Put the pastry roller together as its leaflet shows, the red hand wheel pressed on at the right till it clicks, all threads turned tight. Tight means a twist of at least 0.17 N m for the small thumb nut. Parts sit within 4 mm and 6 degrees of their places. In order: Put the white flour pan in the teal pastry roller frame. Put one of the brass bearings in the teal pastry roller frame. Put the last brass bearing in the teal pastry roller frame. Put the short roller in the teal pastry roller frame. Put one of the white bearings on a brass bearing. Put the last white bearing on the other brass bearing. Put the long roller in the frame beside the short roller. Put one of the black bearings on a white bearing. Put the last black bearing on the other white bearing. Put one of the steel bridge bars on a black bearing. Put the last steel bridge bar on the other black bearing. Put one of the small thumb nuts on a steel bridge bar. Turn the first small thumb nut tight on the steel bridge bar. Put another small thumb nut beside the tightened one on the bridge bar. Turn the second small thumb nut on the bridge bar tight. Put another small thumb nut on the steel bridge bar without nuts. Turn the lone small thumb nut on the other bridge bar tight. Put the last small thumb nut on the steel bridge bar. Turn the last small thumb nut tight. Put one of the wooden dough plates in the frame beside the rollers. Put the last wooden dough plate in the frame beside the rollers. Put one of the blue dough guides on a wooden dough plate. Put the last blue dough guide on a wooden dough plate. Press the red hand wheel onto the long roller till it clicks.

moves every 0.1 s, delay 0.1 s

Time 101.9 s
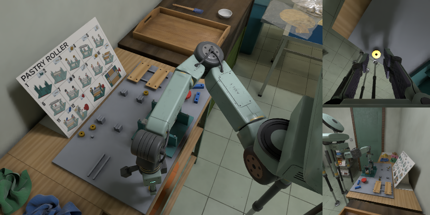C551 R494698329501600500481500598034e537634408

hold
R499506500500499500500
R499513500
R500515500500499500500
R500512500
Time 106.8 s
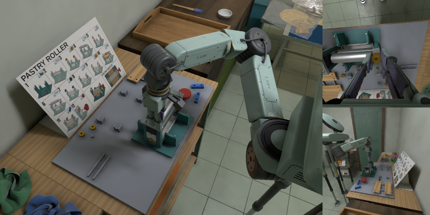C551 R499664369500600500446500416021e574625415

R500505501
R500505500
R500505500
R500505500
R500505500
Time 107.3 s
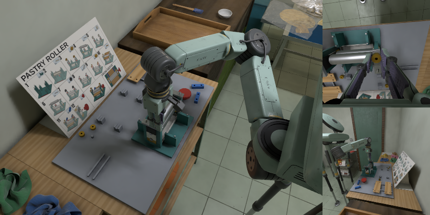C551 R499666370500600500446500416021e574627415

R500504500
hold
hold
R500501500500524500500
R500501500500548500500
R500501500500560500500e510478491
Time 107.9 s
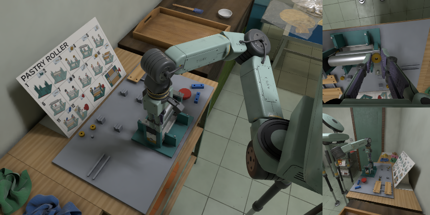C551 R499667369500600500437500422021e575626415

R500501501500560500500e503493497
R500501501500561500500e501498499
R500501500500561500500e500500500
R500501500500561500500e500502501
R500501500500561500500e501500500
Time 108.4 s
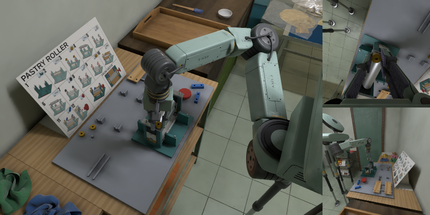C551 R499667369500600500402500519021e577620413

R501501500500560500500e502497499
R501501500500560500500e501500500
R500501500500560500500e498504502
R500501500499561500500e499503501
R500501500499560500500e501499500
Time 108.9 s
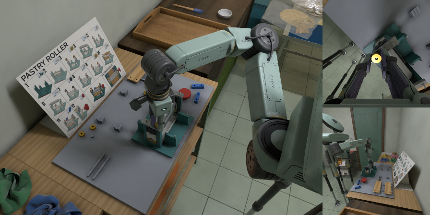C551 R499668369500600500473500596021e577620413

R501501500500561500500e500501500
R501501500500561499500e499501500
R500501500499561499500e501498499
R500501500500561500500e500499500
R500501500500560500500e499501501
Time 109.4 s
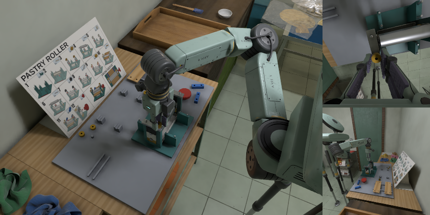C551 R499668369500600500573500568021e577620413

R500501500500560500500e499503502
R500501500499560500500e501499499
R500501500499561500500e503495497
R500501500500558500510e503493496
R500500500500538500506
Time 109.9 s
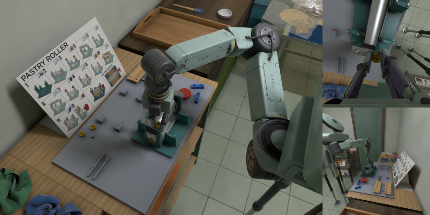C551 R499668369500600500594500467021e578619412

R501500500500512500500
R501499500500481500500
R500500500500456500500e488526512
R499501500500443500500
R499501500500441500500
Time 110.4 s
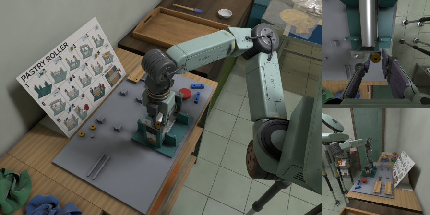C551 R499668369500600500593500464027e577622414

R500500500500440500500e492514504
R500499500500441500500e499499499
R501500500501441500500e501495498
R500500500501442500500e500499500
R500500500500441500500e500498499
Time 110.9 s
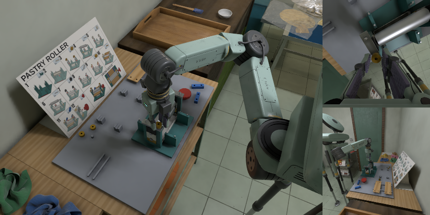C551 R499668369500600500577500564027e574629416

R500500500500442500500e499503501
R500500500500441500500e499503501
R500500500500442500500e501497499
R500500500500441500500e502496499
R500500500500441500500e500500500
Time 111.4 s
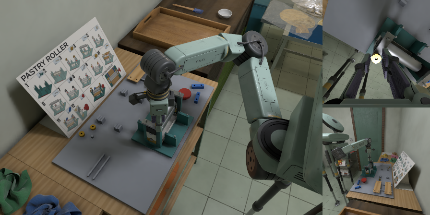C551 R499668369500600500482500598027e573629416

R500500500500441500500e500500500
R500500500500442500500e499502501
R500500500500441500500e499502501
R500501500500442500500e502499500
R500500500500441500500e502497499
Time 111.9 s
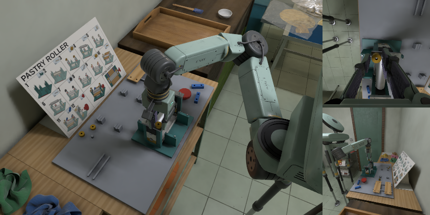C551 R499668369500600500405500532027e573629416

R500499500500441500500e500500500
R500500500500442500500e501499500
R500501500500443500500e500502501
R500500500500441500500e499503501
R500500500500441500500e501499500
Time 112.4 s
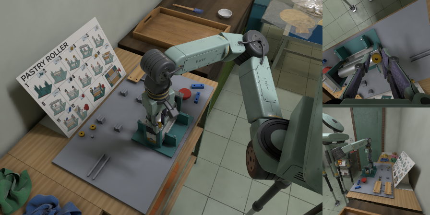C551 R499668369500600500426500433027e573629416

R500500500500441500500e499502501
R500500500500445500489e500500500
R500500500500464500500
hold
hold
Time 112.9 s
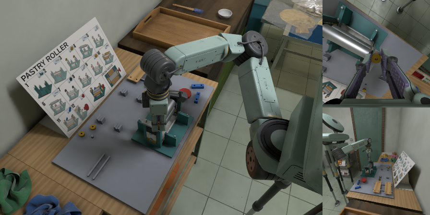C551 R499668369500600500509500400022e573629416

Re502496499
R500500500500500500493
R500500500500500500504
hold
hold
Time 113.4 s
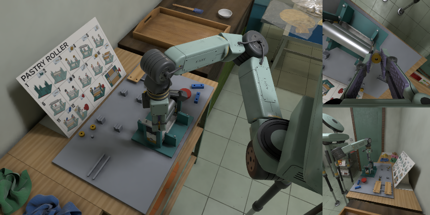C551 R499668369500600500511500401021e573629416

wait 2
R500500500500523500500
R500500500500547500500
R500500500500558500500
R500500500500558500500e508482493
R500500500500559500500e502495498
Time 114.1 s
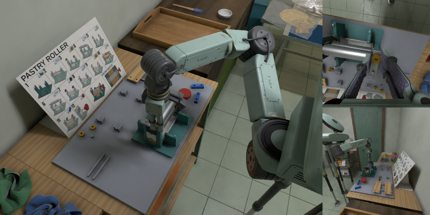C551 R499668369500600500460500408021e577622413

R500500500500558500500e500499499
R500500500500559500500e500498499
R500500500500557500500e499501500
R500500500500558500500e499502501
R500500500500558500500e500498499
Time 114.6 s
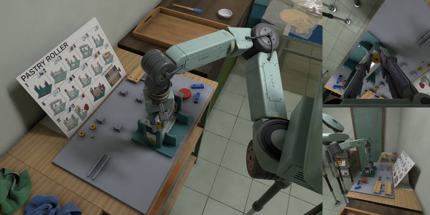C551 R499668369500600500400500490021e577620413

R500500500500558500500e500499500
R500500501500559500500e499501500
R500500501500558500500e500499499
R500500501500559500500e501498499
R500500501500559500500e499502501
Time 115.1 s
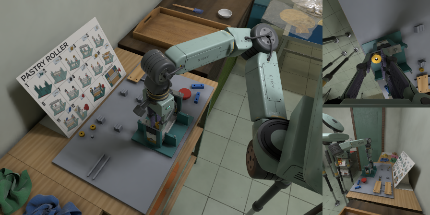C551 R499668369500600500442500581021e577620413

R500500501500558500500e500500500
R501500500500558500500e501498499
R501500500500559500500e500501501
R501500500499558500500e500502501
R501500500499558500500e501499499
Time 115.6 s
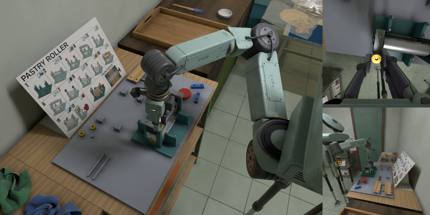C551 R499668369500600500542500591021e577620413

R501500500500558500500e500501500
R501500500500557500500e499503501
R501500500499558500500e501499499
R501500500499558500500e501498499
R501500500500559500500e503492496
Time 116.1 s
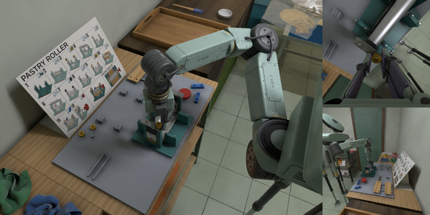C551 R499668369500600500600500509021e578620413

R501500500500555499510e501495498
R500500500500536500506
R500499500500512500500
R500499500500480500500e494514506
R500500499500455500500
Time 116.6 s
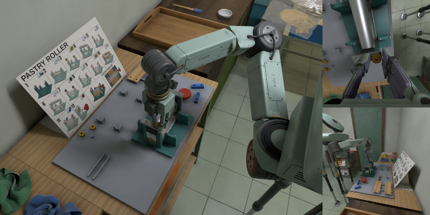C551 R499668369500600500579500439027e578617411

R500501500500443500500
R500500500500441500500e489520507
R500500500500442500500e494512504
R500500500501442500500e498501500
R500500500501442500500e499500500
